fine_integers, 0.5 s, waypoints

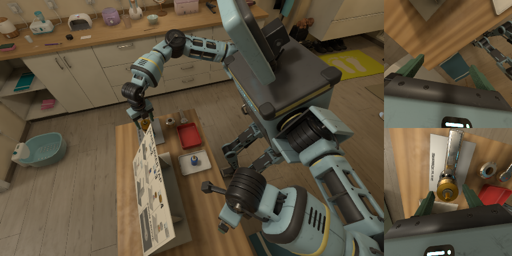R 606 -156 132, 0 -1 -100, -91 -41 1, 68. L 382 371 239, 0 0 -100, -78 -63 0, 110. Base. Camera 515 457 825, -15 -59 -80, -96 28 -3
60584,-15565,13199,26241,-17040,45,6771,38241,37115,23883,28332,-13523,-39,11000,0,0,0

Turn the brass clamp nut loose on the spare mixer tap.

60636,-15592,12340,26284,-17072,77,3771,38248,37118,23884,28331,-13520,-40,11000,-1,-1,0
